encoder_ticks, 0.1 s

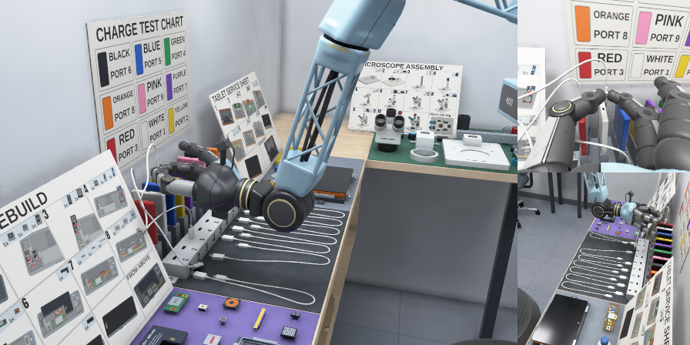R joints -29 69 -11 99 44 -78 91, 908 120 206, 94 -32 7, -32 -95 -2, 0, tips 0 -8 174, 30 94 176, 0 15 177, -30 95 177. Torso joints 601. Base. Camera 640 1054 574, 7 -93 -36, -100 -8 1
1723,2831,1922,3179,2553,1156,3078,0,0,-8,174,30,94,176,0,15,177,-30,95,177,601,0,0,2048

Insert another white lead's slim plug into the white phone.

1733,2838,1914,3150,2540,1179,3069,0,0,12,163,30,94,176,0,-23,155,-30,95,177,602,0,0,2048
